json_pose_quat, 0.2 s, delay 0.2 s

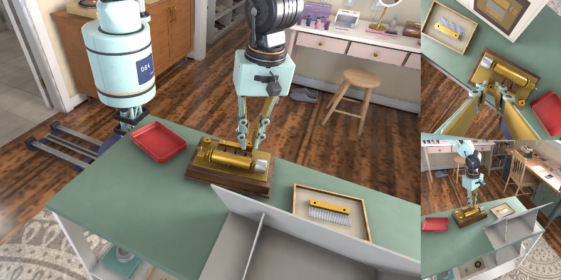R 759 -396 98, 0 0 -100, -88 -47 0, 19. Base. Camera 872 -965 576, -29 71 -65, 91 41 4
{"arm": {"position": [0.759, -0.396, 0.098], "rotation": [0.001, -0.858, 0.514, 0.000], "gripper": 0.019}, "base": [0.000, 0.000, 0.000]}

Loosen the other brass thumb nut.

{"arm": {"position": [0.758, -0.396, 0.098], "rotation": [0.002, -0.930, 0.368, 0.000], "gripper": 0.035}}
